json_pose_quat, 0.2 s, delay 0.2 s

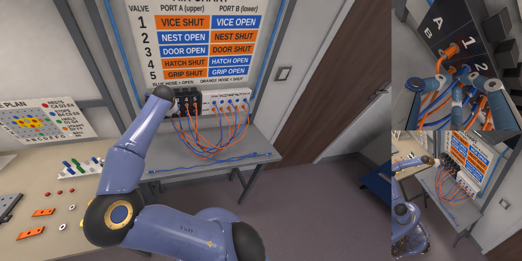R 620 169 254, 75 -1 -66, 32 -87 38, 16, tips 0 -18 146, 12 7 146, -14 8 146. Base. Head -10 41. Camera 23 136 616, 74 -13 -66, -18 -98 0
{"arm": {"position": [0.620, 0.169, 0.254], "rotation": [0.109, 0.881, 0.229, 0.399], "gripper": 0.016, "thumb": [0.000, -0.018, 0.146], "index": [0.012, 0.007, 0.146], "middle": [-0.014, 0.008, 0.146]}, "base": [0.000, 0.000, 0.000], "head": [-0.176, 0.717]}

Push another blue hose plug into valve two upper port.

{"arm": {"position": [0.605, 0.169, 0.266], "gripper": 0.020, "thumb": [0.000, -0.018, 0.147], "index": [0.015, 0.009, 0.146], "middle": [-0.016, 0.009, 0.147]}}
